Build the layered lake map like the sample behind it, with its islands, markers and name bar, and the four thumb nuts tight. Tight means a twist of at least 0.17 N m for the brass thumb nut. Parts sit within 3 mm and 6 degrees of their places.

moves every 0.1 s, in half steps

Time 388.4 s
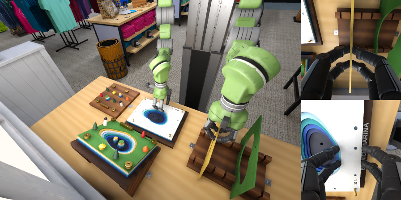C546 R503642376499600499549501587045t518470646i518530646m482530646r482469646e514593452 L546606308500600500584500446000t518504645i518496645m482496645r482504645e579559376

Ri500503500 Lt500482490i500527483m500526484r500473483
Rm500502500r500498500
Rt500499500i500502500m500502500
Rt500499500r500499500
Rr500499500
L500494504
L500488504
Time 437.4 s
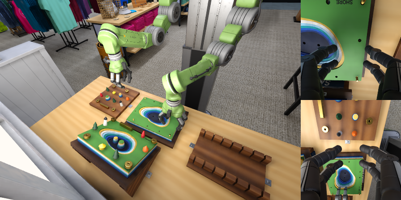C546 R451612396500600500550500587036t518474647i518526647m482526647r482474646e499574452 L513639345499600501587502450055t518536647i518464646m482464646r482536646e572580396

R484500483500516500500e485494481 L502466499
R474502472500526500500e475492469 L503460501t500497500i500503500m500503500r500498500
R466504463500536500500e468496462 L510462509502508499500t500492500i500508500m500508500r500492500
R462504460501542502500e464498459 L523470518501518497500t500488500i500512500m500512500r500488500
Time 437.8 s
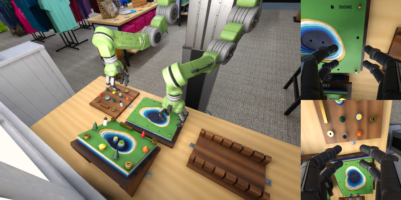C546 R446613391501600500565499576036t518474647i518526647m482526647r482474646e494573447 L514632346499600501586502448050t518533647i518467646m482466646r482534646e573578396

R459502457499542503500e462496458 L543470533499532498500t500488500i500512500m500512500r500488500
R459502457498542501500e461492456 L561468548500544500500t500489500i500511500m500512500r500489500
R461502461498542501500e462490458 L571466556500552500500t500495500i500505500m500504500r500496500
R462500464499538503500e465488461 L573464560499556498500t500497500i500504500m500505500r500496500
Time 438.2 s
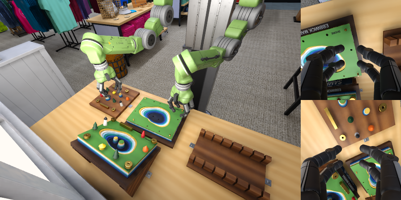C546 R437614381501600501585499553036t518474647i518526647m482526647r482474646e486571437 L525625355499600501567501426023t518519647i518480647m482480646r482521646e583578405

R470500472499530503500e474486472 L573464560499556498500t500497499i500504499m500504499r500497499e532492527
R478500481498522501500 L569466557501554497500t500490496i500514495m500514495r500486495
R489502490498512501500 L558474546500544500500t500499500i500501500m500501500r500500501
L544480535500532500500t500494499i500508498m500508498r500492498
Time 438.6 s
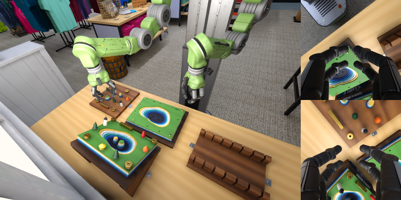C546 R432615376500600500593499538036t518474647i518526647m482526647r482474646e481568433 L539618366499600500535500406009t518513644i518488644m482488644r482513644e595577416

L524490520501518497500t500505502i500494503m500494503r500505503
Re500502500 L510496509e507476506
Li500494502e503482501
L500500500500500500500
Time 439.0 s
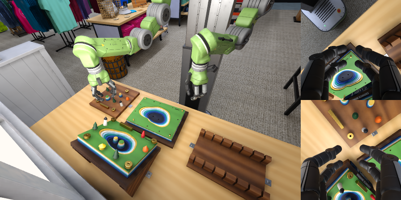C546 R432615376500600500593500538036t518474647i518526647m482526647r482474646e481569433 L542617368500600500527500404018t518517646i518483647m482483647r482517647e598574418

hold
hold
L503498503
hold
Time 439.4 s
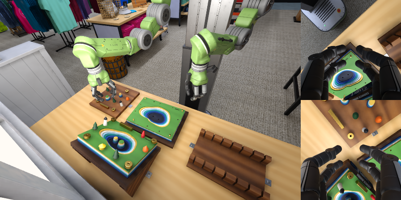C546 R432615376500600500593500538036t518474647i518526647m482526647r482474646e481569433 L542617368500600500527500404019t518518646i518482647m482482647r482518647e598574418

hold
R503496501
hold
hold
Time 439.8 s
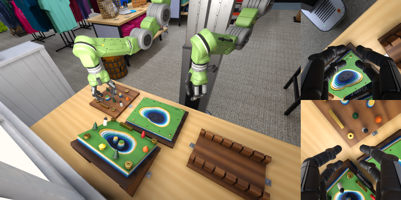C546 R432615376500600500593500538036t518474647i518526647m482526647r482474646e481569433 L542617368500600500527500404019t518518646i518482647m482482647r482518647e598574418

hold
R502502504e497504499 L503504501e497502499
R501514502e497514499 L503516501e497514499
R503532501e499526498 L501532502e497528499
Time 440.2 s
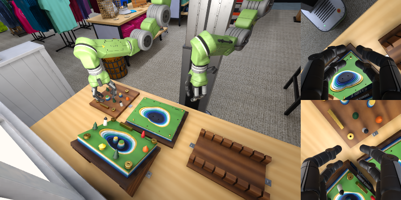C546 R432617376500600500593500538036t518474647i518526647m482526647r482474646e481570433 L542619368500600500527500404019t518518646i518482647m482482647r482518647e598575418

R503540501e500532500 L501540502e500536500
R501536502e500532500 L501536502e500534500
R501528502e499530498 L503530501e499530498
R503526501e499530498 L503528501e499530498
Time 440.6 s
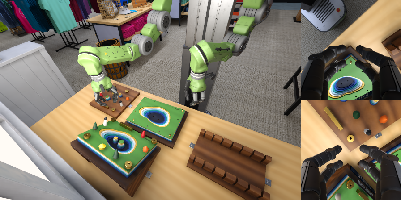C546 R432625376500600500593500538036t518474647i518526647m482526647r482474646e482577433 L542627368500600500527500404019t518518646i518482647m482482647r482518647e598582418

R503530501e499530498 L503530501e499532498
R503530501e499530498 L501530502e499532498
R501528502e499530498 L501528502e499530498
R501528502e499530498 L501530502e499530498
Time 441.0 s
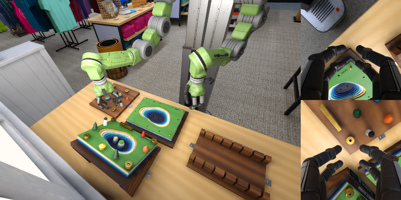C546 R432632376500600500593500538036t518474647i518526647m482526647r482474646e482584433 L542634368500600500527500404019t518518646i518482647m482482647r482518647e598589418

R501526502e499528498 L503528501e499530498
R503516501e497524497 L503518501e497526497
Re497514497 Le497514497
hold
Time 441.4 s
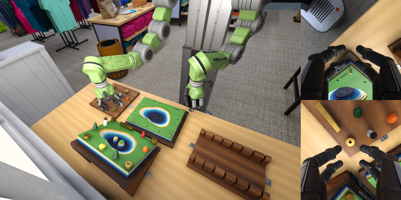C546 R432635376500600500593500538036t518474647i518526647m482526647r482474646e481589433 L542637368500600500527500404019t518518646i518482647m482482647r482518647e598594418

hold
Re497500499 Le497500499
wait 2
L501500502
R501502502 L498504501
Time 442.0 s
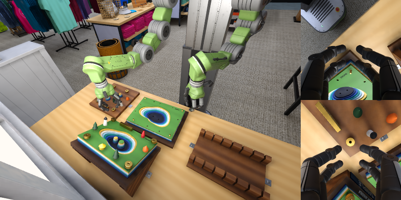C546 R432635376500600500593500538036t518474647i518526647m482526647r482474646e481589433 L542637368500600500527500404019t518518646i518482647m482482647r482518647e598594418

R501504502 L498508501
R501510502 L494514501
R501514502 L490520498
R503518501 L488522499
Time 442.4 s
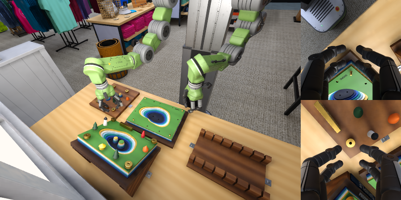C546 R432637376500600500593500538036t518474647i518526647m482526647r482474646e481590433 L540640368500600500527500404019t518518646i518482647m482482647r482518647e597596417

R501516502 L490522498
R501512502 L492512497
R501506502 L493504499
L493500499
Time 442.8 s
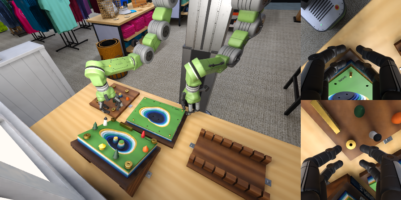C546 R431640376500600500593500538036t518474647i518526647m482526647r482474646e482591433 L538643367500600500527500404019t518518646i518482647m482482647r482518647e595597416

L491500500
L490500498
L490498498
L495498498
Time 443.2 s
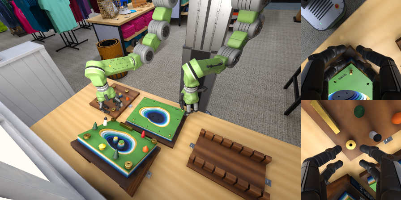C546 R431640376500600500593500538036t518474647i518526647m482526647r482474646e482591433 L536643367500600500527500404019t518518646i518482647m482482647r482518647e594597415

L498498501
L498500501
L501498502
L511492504
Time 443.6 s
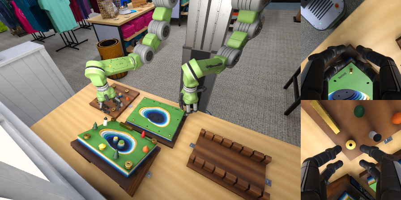C546 R432640376500600500593500538036t518474647i518526647m482526647r482474646e482591433 L536643367500600500527500404019t518518646i518482647m482482647r482519647e593597415

L523486507
L528484509
L526484508
L518490505
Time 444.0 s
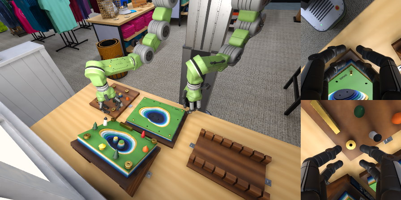C546 R431640376500600500593500538036t518474647i518526647m482526647r482474646e482591433 L540640368500600500527500404019t518518646i518482647m482482647r482519647e597596417

hold
hold
hold
hold
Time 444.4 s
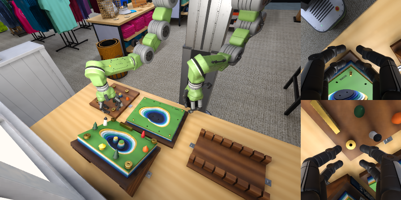C546 R431640376500600500593500538036t518474647i518526647m482526647r482474646e482591433 L541640368500600500527500404019t518518646i518482647m482482647r482519647e597596418

R503502503 L501488502
R503508503 L503478501t500503500i500497500m500498500r500502500
R503516501 L507468497t500506500i500494500m500495500r500505500
R500522500 L513462490
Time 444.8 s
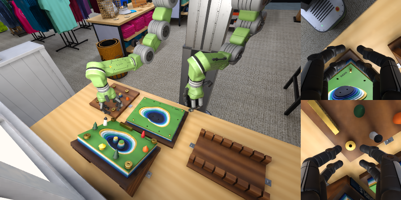C546 R432642376500600500593500538036t518474647i518526647m482526647r482474646e482592434 L541636368500600500527500404024t518520646i518480647m482480647r482520647e597593417

R503524501 L528468470
R501520502t500503500i500497500m500497500r500502500 L546478451
R503514501t500505500i500495500m500495500r500505500 L561482436
Rt500505500i500495500m500495500 L570484427
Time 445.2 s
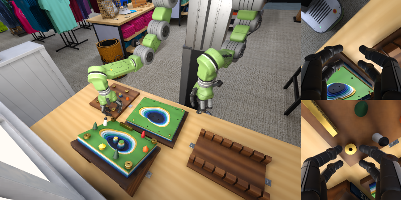C546 R432647376500600500593500538031t518477647i518524647m482524647r482476646e482593434 L550630358500600501527501404031t518524646i518476647m482477647r482524647e596589416

R503502501t500505500i500495500m500495500r500505500 L575484423
Rt500503499i500495499m500495499r500504499 L574484421
R501498502t500513495i500481493m500481493r500519493 L574484421
Rt500517493i500476490m500476490r500523490 L574484421
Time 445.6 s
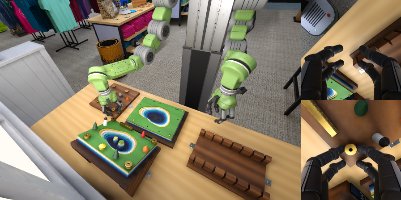C546 R432647376500600500593500538021t518482646i518518646m482516645r482484645e482593434 L566627341500600501527501404031t518524646i518476647m482477647r482524647e595586409

Rm500481492r500519492 L574482421
R501494502t500514495i500481492m500493497r500507497 L572484422
R503480501t500510497i500486495m500499500r500501501 L570484425
R503466501t500507498i500490497m500502502r500497502 L566484431
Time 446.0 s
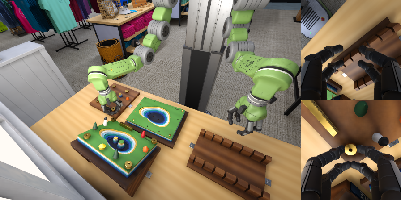C546 R432646376500600500593500538019t518482646i518518646m482506642r482493641e482593434 L581624325500600501527501404031t518524646i518476647m482477647r482524647e596582397

R509450496500496500500t500505498i500493498m500505502r500495502 L552488449
R525444487500486500500t500504499i500495499m500506503r500494503 L532492468
R561446464500462500500t500503499i500496499m500507502r500494502 L515496485
R597456444502440499500t500502500i500497499m500506502r500495502 L505496496498500501500
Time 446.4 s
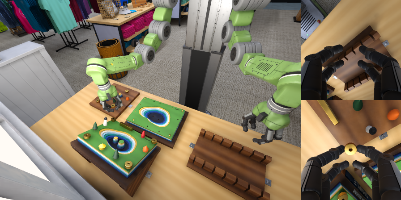C546 R438635372500600499587501549021t518482646i518518646m482512645r482487645e484590432 L589622316500600501527501404031t518524646i518476647m482477647r482524647e597580390

R620472429502426499500i500498499r500496501
R624488425500422500500m500503501r500496501
R616500431500428500500t500502500i500498500
R596502444499440498500m500502501
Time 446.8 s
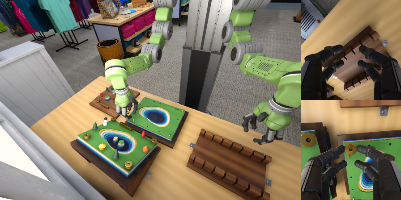C546 R463632356499600500548500587022t518481647i518519647m482516646r482483646e495587425 L589622316500600500527500404031t518524646i518476647m482477647r482524647e597580390

R556502469499464498500t500501499
R521502488499484498500i500498499
R503502501m500501500r500499500
hold
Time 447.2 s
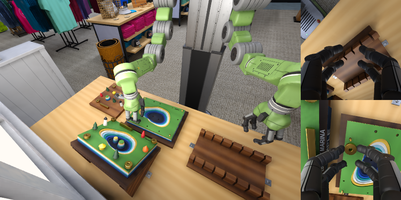C546 R471633352500600501532499595022t518481646i518519647m482517646r482482646e498586422 L589622316500600500527500404031t518524646i518476647m482477647r482524647e597580390

Rt500503499i500496499m500498499r500501500
Rt500506498i500491497m500494497r500506498
Rt500508497i500489496m500491496r500509497
Rm500493498
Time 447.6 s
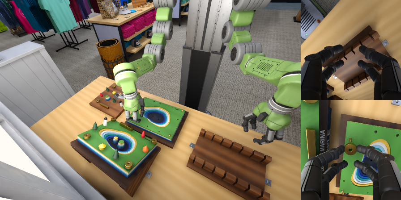C546 R471632352500600500533500594020t518482646i518518646m482512644r482487644e497586422 L589622316500600500527500404031t518524646i518476647m482477647r482524647e597580390

Rt500506498i500491497m500497499r500503499
Rt500505499i500492498m500501501r500499501
R499500503t500504500i500494499m500504502r500497502 L500498504
R497500503t500503499i500496499m500505502r500495502 L498498505
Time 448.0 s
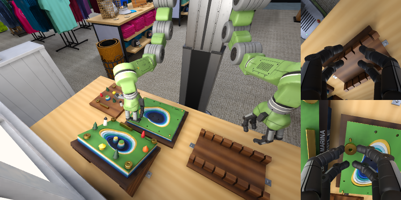C546 R470633352500600500533500594021t518482647i518518646m482510644r482489644e497586422 L589622316500600500527500404031t518524646i518476647m482477647r482524647e597580390

Ri500497499m500505501
Rt500502499i500497499m500504501r500496501
Ri500498499m500503501r500497501
Rt500501500r500497501
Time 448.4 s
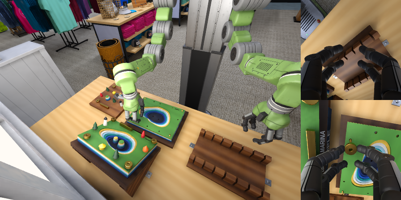C546 R470633352500600500533500594022t518482646i518519647m482515645r482484646e497586422 L588622316500600500527500404031t518524646i518476647m482477647r482524647e597580390

R500500504m500502501
R497502503i500498500
R494506505r500499500
R490510507
